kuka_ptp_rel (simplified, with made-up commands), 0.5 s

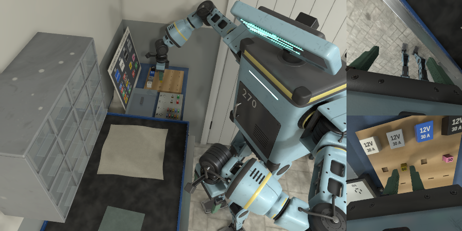R joints 60 96 -94 87 98 -50 18, 216 -664 40, -1 1 -100, -50 -87 0, 26. L joints 94 46 -84 111 90 -94 64, 415 208 251, 0 0 -100, 0 -100 0, 110. Torso joints 518. Base. Camera 727 544 1098, -31 -61 -73, -91 41 5

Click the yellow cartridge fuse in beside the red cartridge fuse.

R: PTP_REL {A1 -1.46, A2 -2.22, A3 -1.44, A4 -2.21, A5 0.89, A6 2.85, A7 -0.56}
L: PTP_REL {A1 0.00, A2 0.05, A3 0.01, A4 0.06, A5 0.00, A6 0.00, A7 0.01}
